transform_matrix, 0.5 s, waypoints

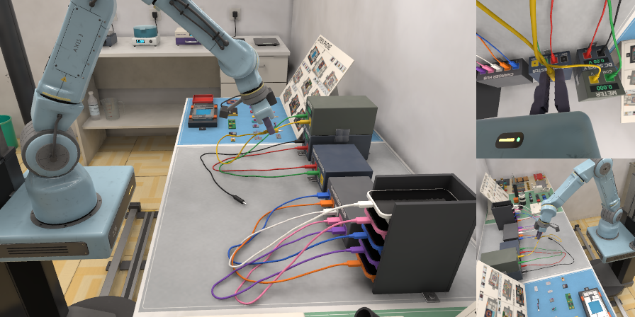R 580 96 147, 42 3 -91, -7 100 0, 9. Base. Camera 461 -761 532, 4 87 -48, 100 -4 0
matrix: -0.906 -0.074 0.416 0.580 -0.066 0.997 0.034 0.096 -0.417 0.003 -0.909 0.147; gripper: 0.009
base: 0.000 0.000 0.000

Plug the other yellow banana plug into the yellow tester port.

matrix: -0.906 0.003 0.423 0.653 0.003 1.000 0.001 0.022 -0.423 0.002 -0.906 0.079; gripper: 0.001
